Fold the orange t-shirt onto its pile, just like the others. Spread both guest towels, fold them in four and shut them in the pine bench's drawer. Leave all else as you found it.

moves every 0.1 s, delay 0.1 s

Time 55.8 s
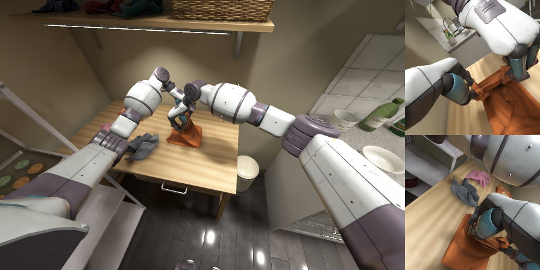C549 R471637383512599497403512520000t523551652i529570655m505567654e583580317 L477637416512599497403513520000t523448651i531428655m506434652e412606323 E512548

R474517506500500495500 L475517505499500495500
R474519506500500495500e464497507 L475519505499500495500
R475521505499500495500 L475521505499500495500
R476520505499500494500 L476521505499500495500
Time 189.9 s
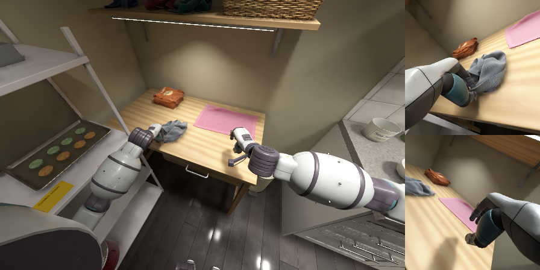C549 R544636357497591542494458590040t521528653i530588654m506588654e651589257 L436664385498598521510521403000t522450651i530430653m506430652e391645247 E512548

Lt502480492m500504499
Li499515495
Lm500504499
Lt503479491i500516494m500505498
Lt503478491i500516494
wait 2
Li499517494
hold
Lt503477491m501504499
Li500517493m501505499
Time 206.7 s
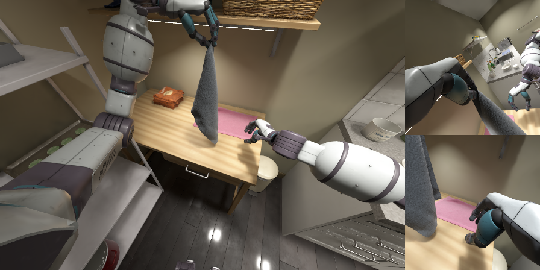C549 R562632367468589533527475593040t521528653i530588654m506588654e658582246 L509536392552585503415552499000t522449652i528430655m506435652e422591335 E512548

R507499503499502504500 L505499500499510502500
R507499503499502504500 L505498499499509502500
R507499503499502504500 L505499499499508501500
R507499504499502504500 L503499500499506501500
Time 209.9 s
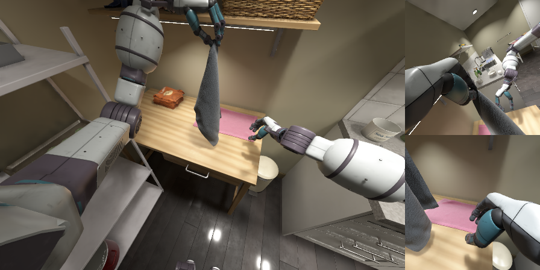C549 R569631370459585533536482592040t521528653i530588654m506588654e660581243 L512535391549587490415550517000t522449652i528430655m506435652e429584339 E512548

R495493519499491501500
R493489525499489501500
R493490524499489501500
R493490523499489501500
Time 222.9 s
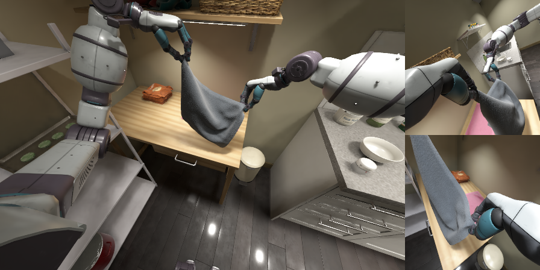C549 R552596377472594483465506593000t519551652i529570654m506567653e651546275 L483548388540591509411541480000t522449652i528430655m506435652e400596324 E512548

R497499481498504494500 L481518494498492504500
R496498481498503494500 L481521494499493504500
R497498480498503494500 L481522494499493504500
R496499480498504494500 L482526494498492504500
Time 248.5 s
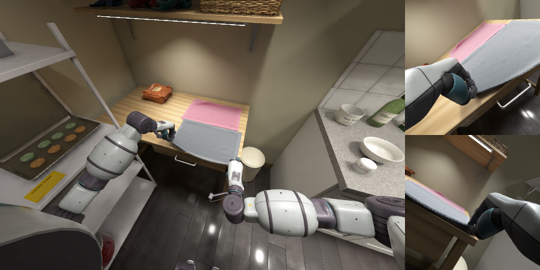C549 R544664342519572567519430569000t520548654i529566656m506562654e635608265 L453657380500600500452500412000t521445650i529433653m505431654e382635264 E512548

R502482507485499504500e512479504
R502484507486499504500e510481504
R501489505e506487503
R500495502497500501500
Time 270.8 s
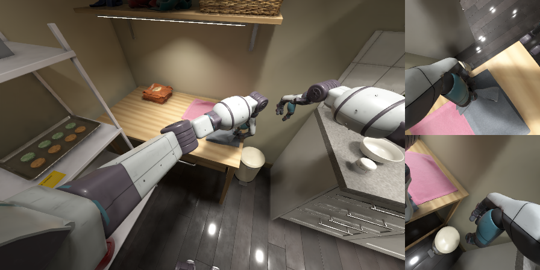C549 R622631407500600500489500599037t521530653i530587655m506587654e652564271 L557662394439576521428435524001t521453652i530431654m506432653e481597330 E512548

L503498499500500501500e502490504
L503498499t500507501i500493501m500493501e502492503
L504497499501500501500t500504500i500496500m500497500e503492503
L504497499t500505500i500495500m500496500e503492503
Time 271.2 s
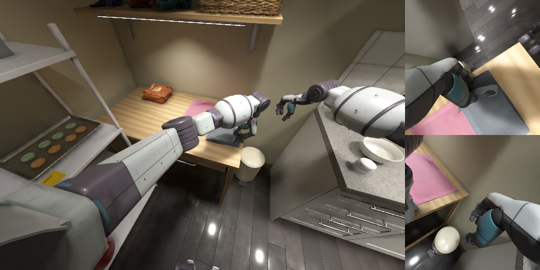C549 R623631407500600500489500599037t521530653i530587655m506587654e652564271 L559661394438575521429434524013t521458653i530425655m506425655e482593332 E512548

L505496498500500501500t500501500i500499500m500499500e503492503
L506494499499500499500t500504500i500497500m500496500e501491504
L508494498499499497500t500502500i500499500m500498500e500492504
L509492498499498496500t500504500i500496500m500496500e498489505
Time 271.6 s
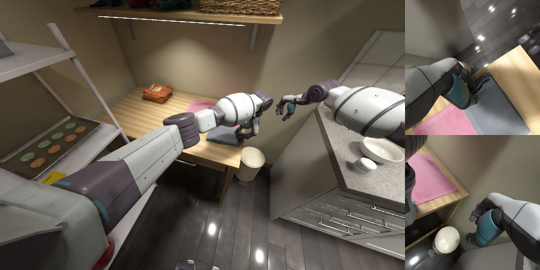C549 R622632407500600500489500599037t521530653i530587655m506587654e652564271 L561659393438575521429434524020t521462653i530422654m506422655e484590333 E512548

L511489497499499496500t500502500i500498500m500499500e499486506
L511488497498499496500t500503500i500497500m500497500e500489505
Re500497501 L511487497498499495500m500499500e500494503
L509485498498498495500t500503500i500497500m500497500
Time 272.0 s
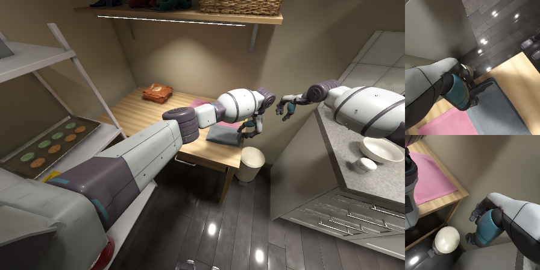C549 R622631407500600500489500599037t521530653i530587655m506587654e652564271 L565655392441578519425438524025t521465653i530419655m506419655e483585335 E512548

L506483499499498495500t500502500i500499500m500499500
L500483502498495493500i500498500m500498500
L497480505498492490500t501501500
L493475511498489488500t501502500m500498500
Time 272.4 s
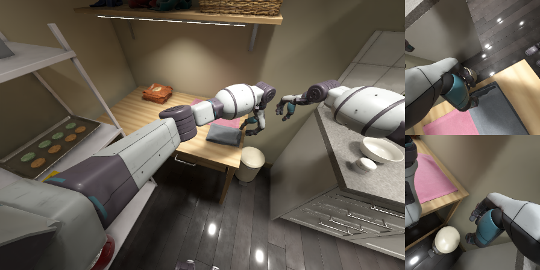C549 R622632407500600500489500599037t521530653i530587655m506587654e652564271 L568649391447583515420444522030t521467653i530417655m505417655e481584336 E512548

L491473513498489487500i500499500
L488471516497489488500i500499500
L488471516497490489500t500501500
L492480511498494493500
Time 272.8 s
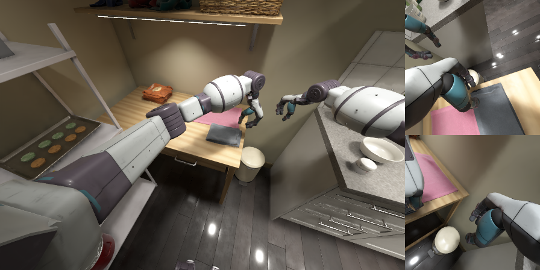C549 R622631407500600500489500599037t521530653i530587655m506587654e652564271 L564637397462592504408461509033t522469653i530415655m505415655e470585339 E512548

L497492504500497497500
L500500500
hold
hold
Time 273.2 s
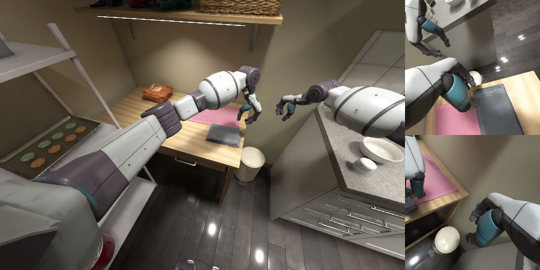C549 R622632407500600500489500599037t521530653i530587655m506587654e652564271 L563634398466594502406466505034t522469653i530415655m505415655e465584340 E512548

hold
hold
L499500500
hold
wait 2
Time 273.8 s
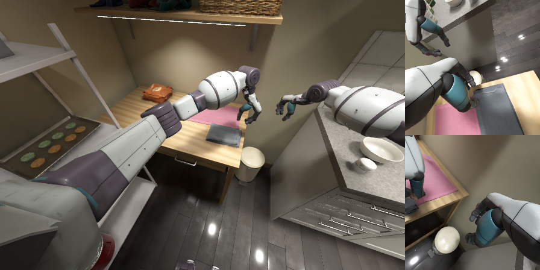C549 R622631407500600500489500599037t521530653i530587655m506587654e652564271 L563634398466594502406466505034t522469653i530415655m505415655e465584340 E512548

L494504500501493498500t500502500i500498500m500498500
L488508500502486496500
L484511500503481495500t500504500i500496500m500496500e465517497
L485510500503481494500t500501500i500499500m500498500
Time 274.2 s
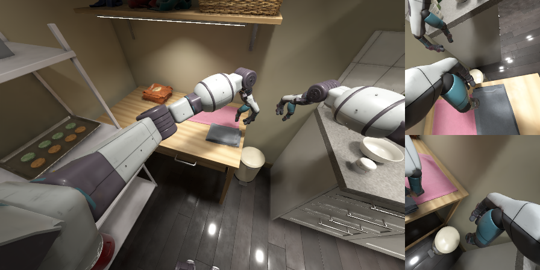C549 R622632407500600500489500599037t521530653i530587655m506587654e651564271 L560636398469595500405469493037t521471653i530413655m505413655e460587339 E512548

L486510500503481494500t500504500i500496500m500496500
L488512499503481495500t500502500i500499500m500499500
L489511499503481495500t500505500i500495500m500496500
L489511499503481495500t500501500i500499500m500499500
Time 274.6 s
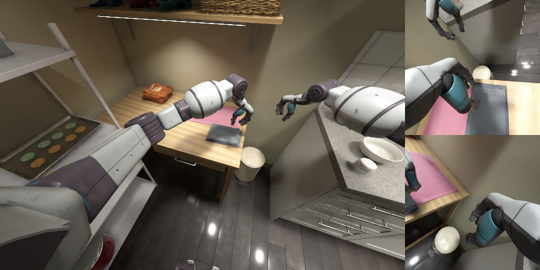C549 R622631407500600500489500599037t521530653i530587655m506587654e652564271 L555640398476597497409476466043t521474653i530410655m505410655e448594337 E512548

L489512499503481495500t500504500i500496500m500496499
L491512500503481495500t500501500i500499500m500499499
L491512500503481495500t500505500i500496500m500496500
L493512499503482495500t500502500i500499500m500499500
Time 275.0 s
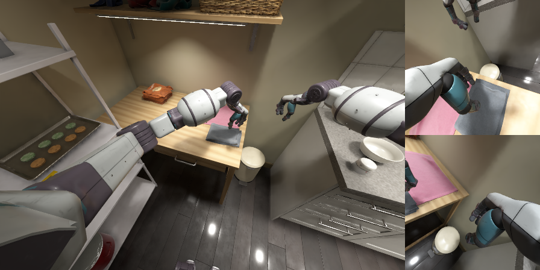C549 R622631407500600500489500599037t521530653i530587655m506587654e652564271 L551645398484599495420484442050t521477653i530407655m505407654e440601333 E512548

L493512499504482495500t500504500i500496500m500496500
L494513499504481495500t500501500i500499500m500498500
L495513499503481495500t500504500i500496500m500495500e492515489
L496513499503481495500t500501500i500499500m500499500
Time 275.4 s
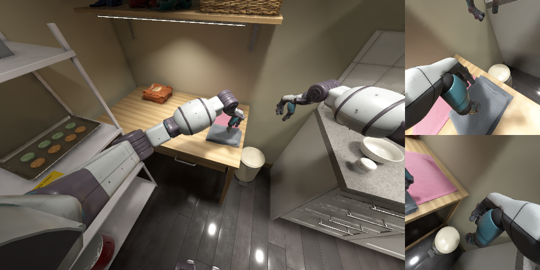C549 R622631407500600500489500599037t521530653i530587655m506587654e652564271 L549650398493600497437493422056t521480653i530404655m505403654e435608328 E512548

L497512499503481496500t500504500i500496500m501496500
L498514499503483496500t501506500i500495500m501495500
L500514499502489497500i500495500m500495500
L500514499
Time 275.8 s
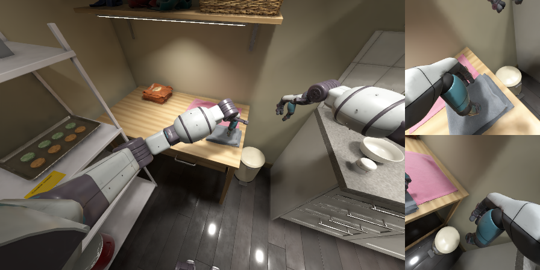C549 R622631407500600500489500599037t521530653i530587655m506587654e652564271 L548655398500600499458499409066t521485653i530399655m506398654e434615323 E512548

L501514499t500501500
L501514500
L502515500
L502514499
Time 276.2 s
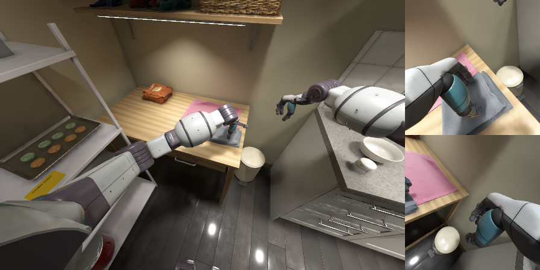C549 R622631407500600500489500599037t521530653i530587655m506587654e652563271 L549660397500600500460500408070t522487653i530397655m506397654e435618321 E512548

L503510497
L505504496
L506501496
L506501496
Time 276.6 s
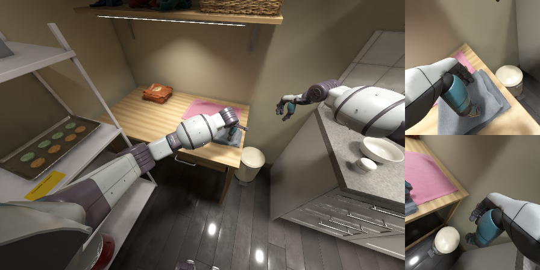C549 R622631407500600500489500599037t521530653i530587655m506587654e652564271 L550664396501600500460500408070t521487653i530397655m505396654e436619320 E512548

L506501496
L506500496m501501501
L504500497t500500501
hold
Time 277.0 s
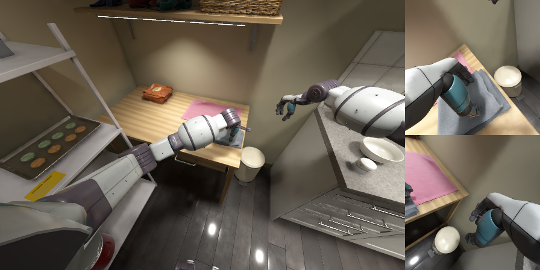C549 R622631407500600500489500599037t521530653i530587655m506587654e652564271 L552664395500600500460500408070t521487653i530397655m506396654e437620319 E512548

hold
Lt501500500
L501501500
Li499499500e503504497
Lm500500499e510515487
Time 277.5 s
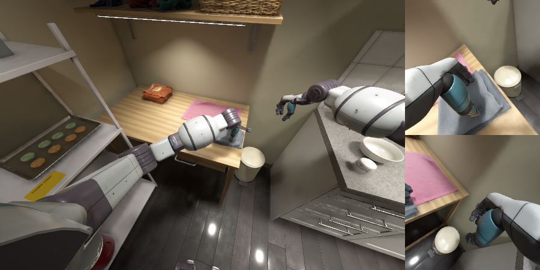C549 R622631407500600500489500599037t521530653i530587655m506587654e652564271 L552664395500600500460500408070t521487654i530397655m506397655e438620319 E512548

Le516525478
Li500499500e521529473
L500501500e524528473
Lm499500500e526526472
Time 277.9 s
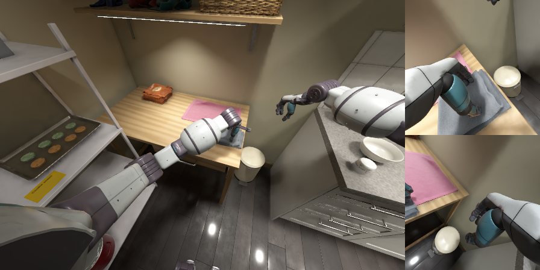C549 R622631407500600500489500599037t521530653i530587655m506587654e652564271 L553664395501600499460500408070t521487654i529397655m506397654e443628312 E512548

L500501500501500501500t501500499i501500500e528524471
Le530522471
Le531520471
Le529516475
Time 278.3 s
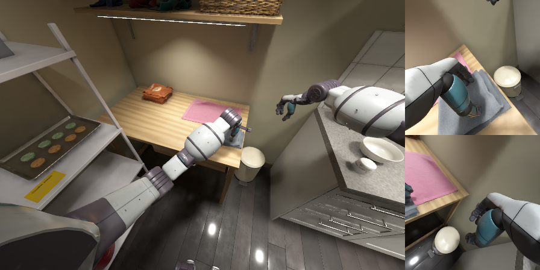C549 R622631407500600500489500599037t521530653i530587655m506587654e652563271 L553663395501600500459500409070t522487653i530397655m505397654e454637301 E512548

hold
hold
Lt500500501m501500501
hold
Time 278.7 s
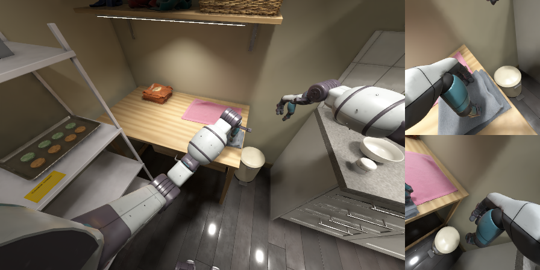C549 R622631407500600500489500599037t521530653i530587655m506587654e652563271 L553663395500600500460500409070t522487653i530397655m505397654e461641295 E512548

L499501500
Rt500499500m500501500
R495501498 L497501498
R489503495500501500500 L495502494t499500500e490501499
R484504492500502500500 L491502491500499500500e484501500
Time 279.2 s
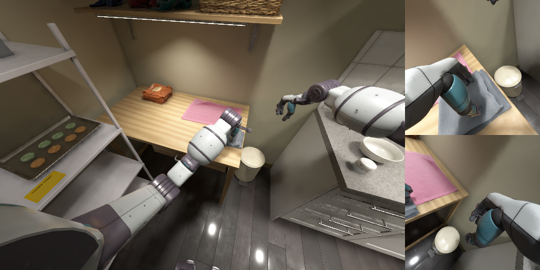C549 R622631407500600500489500599037t521529653i530587655m506587654e652564271 L552663394500600500460500409070t522487654i530397655m506397655e461641295 E512548

R482503492500502500500 L489502491e480501501
R482503492500502500500 L487502491e476499504
R483504492500502500500i500501500 L486502491499500500500m499500499e472497507
R483504492500502500500 L483501492i499501500e467494509
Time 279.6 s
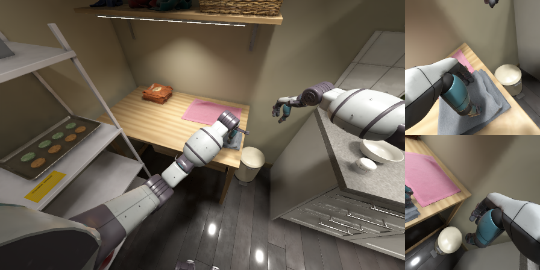C549 R615633404500600500492500600038t521529653i530587655m506588654e653564270 L548664391500600501460501408070t521487654i530396655m506396655e453642295 E512548

R483504492500502500500 L480502492e469496505
R483503492500502500500 L475501493m500501500
R483503492500502500500 L470501492
R482504492499502500500 L465501493t500501499
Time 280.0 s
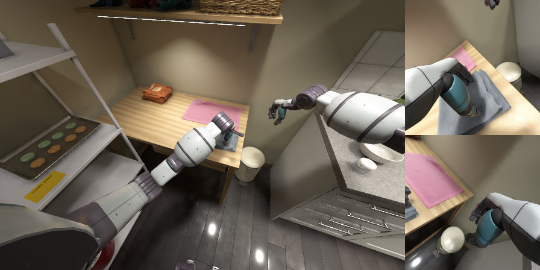C549 R609634400500600501495500600038t521529653i530588655m506588654e653565268 L541664388500600501460501408070t521487654i529397655m506396654e441641297 E512548

R482504492499502500500t500499500m500501500 L461501494i500501500
R482504492500502500500 L457501495
R483504492500502500500 L455501495
R483503492500502500500 L453501495t499501500
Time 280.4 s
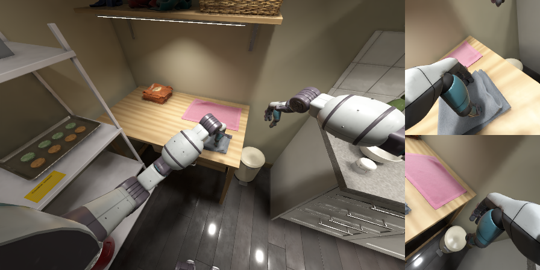C549 R601636397500600500498500600039t521529653i530588655m506588654e653566268 L526664385500600500460501408070t522487653i529397655m506397654e428642292 E512548

R483503493500502500500 L452501496
R483505492500502500500e499501502 L452501496t499501501i501500500e459493488
R483504492500502500500t500499500 L453501497
R483503492500502500500 L454500497m500501501
